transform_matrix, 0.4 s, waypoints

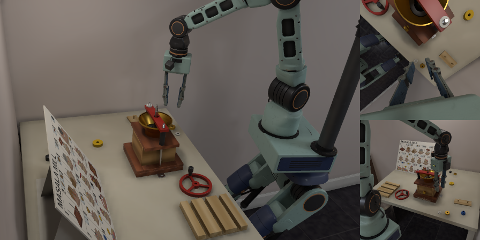R 412 -130 171, 0 0 -100, 97 -24 0, 37. Camera 648 1057 783, -19 -85 -50, -98 16 11
matrix: 0.239 0.971 0.004 0.412 0.971 -0.239 0.005 -0.130 0.005 0.003 -1.000 0.171; gripper: 0.037

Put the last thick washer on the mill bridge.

matrix: -0.006 1.000 0.000 0.370 1.000 0.006 0.002 -0.159 0.002 0.000 -1.000 0.055
